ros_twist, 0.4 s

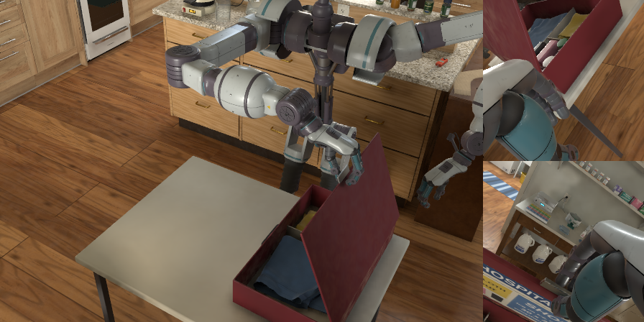R 545 329 418, 0 24 -97, -1 97 24, 16, tips 21 40 154, 29 76 154, 6 76 155. L 123 525 115, 0 0 -100, -87 50 0, 40, tips 21 -28 153, 30 -89 154, 6 -89 154. Base. Camera 1711 692 1360, -68 -42 -60, -53 85 1

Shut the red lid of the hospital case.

right_twist: {linear: {x: 0.001, y: -0.079, z: -0.039}, angular: {x: 0.15, y: -0.01, z: 0.02}}
right_gripper: {position: 0.015}
right_thumb: {thumb_x: 0.000, thumb_y: 0.000, thumb_z: 0.000}
right_index: {index_x: 0.000, index_y: 0.000, index_z: 0.000}
right_middle: {middle_x: 0.000, middle_y: 0.000, middle_z: 0.000}
left_twist: {linear: {x: 0.000, y: 0.000, z: 0.000}, angular: {x: 0.00, y: 0.00, z: 0.00}}
left_gripper: {position: 0.040}
left_thumb: {thumb_x: 0.000, thumb_y: 0.000, thumb_z: 0.000}
left_index: {index_x: 0.000, index_y: 0.000, index_z: 0.000}
left_middle: {middle_x: 0.000, middle_y: 0.000, middle_z: 0.000}
cmd_vel: {linear: {x: 0.000, y: 0.000}, angular: {z: 0.000}}
